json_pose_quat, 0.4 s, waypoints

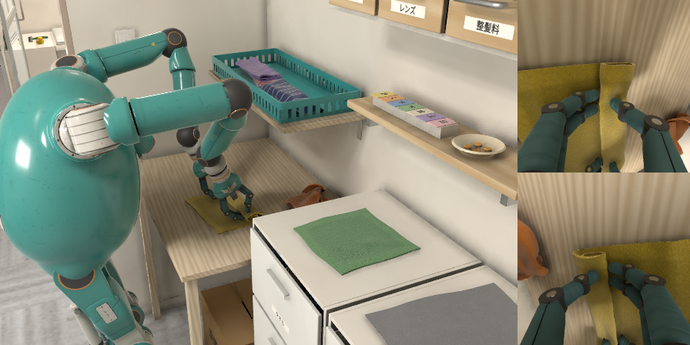R 434 -45 32, 41 2 -91, -91 1 -41, 15, tips 0 -16 146, 12 15 147, -12 16 147. L 422 111 30, 40 -3 -91, 91 1 40, 15, tips 0 17 146, 12 -15 147, -12 -15 147. Base. Camera -68 -1414 868, 34 83 -43, 92 -39 -3
{"right": {"position": [0.434, -0.045, 0.032], "rotation": [0.157, -0.690, 0.692, -0.139], "gripper": 0.015, "thumb": [0.000, -0.016, 0.146], "index": [0.012, 0.015, 0.147], "middle": [-0.012, 0.016, 0.147]}, "left": {"position": [0.422, 0.111, 0.030], "rotation": [0.158, 0.692, 0.692, 0.134], "gripper": 0.015, "thumb": [0.000, 0.017, 0.146], "index": [0.012, -0.015, 0.147], "middle": [-0.012, -0.015, 0.147]}, "base": [0.000, 0.000, 0.000]}

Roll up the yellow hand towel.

{"right": {"position": [0.411, -0.045, 0.032], "rotation": [0.106, -0.699, 0.702, -0.089], "gripper": 0.022, "thumb": [0.000, -0.021, 0.146], "index": [0.012, 0.020, 0.147], "middle": [-0.012, 0.020, 0.147]}, "left": {"position": [0.399, 0.112, 0.029], "rotation": [0.105, 0.700, 0.702, 0.083], "gripper": 0.022, "thumb": [0.000, 0.022, 0.146], "index": [0.012, -0.020, 0.147], "middle": [-0.012, -0.020, 0.147]}}
